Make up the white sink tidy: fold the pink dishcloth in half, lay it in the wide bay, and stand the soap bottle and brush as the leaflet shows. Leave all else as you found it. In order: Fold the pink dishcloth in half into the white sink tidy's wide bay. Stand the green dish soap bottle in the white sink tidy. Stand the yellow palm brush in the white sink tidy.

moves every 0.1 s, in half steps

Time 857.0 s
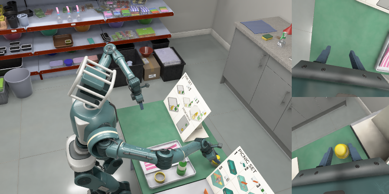C542 R624837481564576506508500400044e532771435 L502813572520598506531500405060e449738628

hold
R500498500
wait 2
R500500500500500500495
R500496500
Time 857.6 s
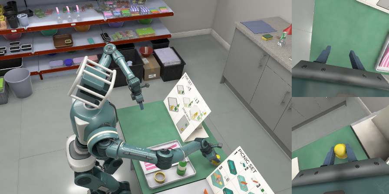C542 R624837481564576506508500400033e532771435 L502813572520598506531500405060e449738628

R499480502
R496462501
R479452503500506500500
R459452506500514500500
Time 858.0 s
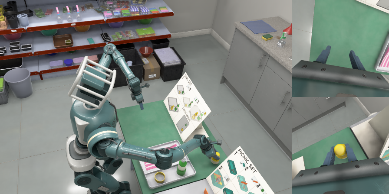C542 R621829481564576504506500400033e531767433 L502813572520598506531500405060e449738628

R432464513498522501500
R411478516498528501500
R398488519500532500500
R396490518500534500500
